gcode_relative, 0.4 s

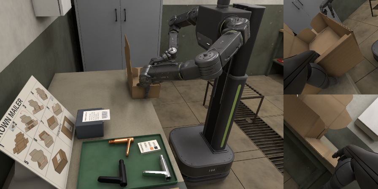R 375 -231 813, 49 10 -86, 85 18 50, 61, tips 12 -10 103, 13 89 104, 6 37 62, -9 34 55, -18 33 50. L 492 126 815, -2 3 -100, -3 100 3, 5, tips 14 -29 105, 17 -46 104, 4 -47 105, -10 -49 102, -24 -47 92. Base. Camera 704 1084 1398, -17 -85 -51, -98 18 2

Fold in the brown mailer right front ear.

T1 G91 G1 X-1.9 Y-0.8 Z-1.0 A0.3 B-0.2 C0.0 S60.6
T2 G91 G1 X0.0 Y0.0 Z0.0 A0.0 B0.0 C0.0 S0.4
